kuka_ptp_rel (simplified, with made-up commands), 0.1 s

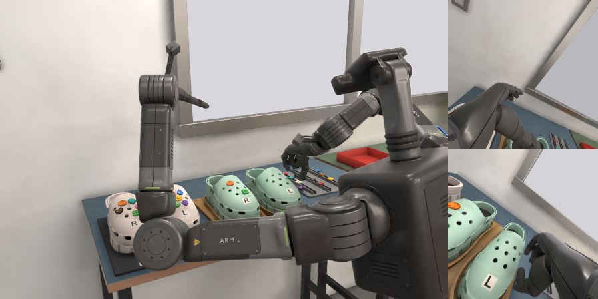R joints 136 28 -98 132 67 -95 115, 464 -65 111, 24 1 -97, 95 -19 24, 17, tips 17 24 106, 17 69 108, 6 43 74, -10 40 66, -21 39 59. L joints 91 47 -14 99 82 -82 76, 565 232 359, 21 -90 -38, -98 -21 -3, 96, tips 15 12 123, 21 -106 124, 4 -106 125, -13 -107 122, -28 -104 102. Torso joints 122. Base. Camera -279 761 509, 76 -58 -27, -61 -79 -3

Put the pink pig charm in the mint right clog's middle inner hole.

R: PTP_REL {A1 -0.68, A2 5.69, A3 -0.11, A4 1.65, A5 -0.55, A6 1.65, A7 -4.40}
R: GRIP(16.8)
L: PTP_REL {A1 0.15, A2 -0.01, A3 -0.01, A4 -0.09, A5 0.02, A6 -0.06, A7 -0.02}
